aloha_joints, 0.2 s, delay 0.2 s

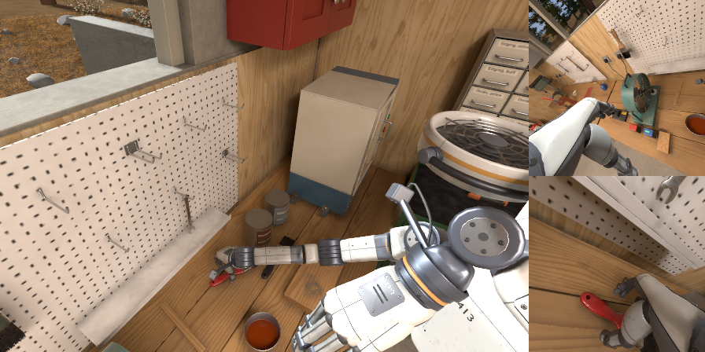R joints 30 33 -10 55 0 -67 64, 495 -481 895, -1 -1 -100, 38 -92 0, 68, tips 16 4 124, 24 86 125, 7 88 125, -10 40 66, -21 39 59. L joints 141 16 -88 89 104 -96 74, 384 -15 1407, 0 0 -100, -100 0 0, 96, tips 15 12 123, 21 -106 124, 4 -106 125, -13 -107 122, -28 -104 102. Torso joints 715. Camera 546 123 1809, -22 -76 -61, -97 23 5
[2.462, 0.287, -1.537, 1.557, 1.807, -1.676, 1.288, 1.00, 0.015, 0.012, 0.123, 0.021, -0.106, 0.124, 0.004, -0.106, 0.125, -0.013, -0.107, 0.122, -0.028, -0.104, 0.102, 0.531, 0.571, -0.175, 0.952, -0.005, -1.171, 1.121, 0.71, 0.016, 0.004, 0.124, 0.024, 0.086, 0.125, 0.007, 0.088, 0.125, -0.010, 0.040, 0.066, -0.021, 0.039, 0.059, 0.715]

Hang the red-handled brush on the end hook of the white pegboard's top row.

[2.462, 0.287, -1.537, 1.558, 1.806, -1.676, 1.288, 1.00, 0.015, 0.012, 0.123, 0.021, -0.106, 0.124, 0.004, -0.106, 0.125, -0.013, -0.107, 0.122, -0.028, -0.104, 0.102, 0.321, 0.666, -0.080, 1.183, 0.073, -1.220, 1.112, 0.69, 0.015, 0.006, 0.124, 0.024, 0.087, 0.125, 0.007, 0.088, 0.125, -0.010, 0.040, 0.066, -0.021, 0.039, 0.059, 0.715]
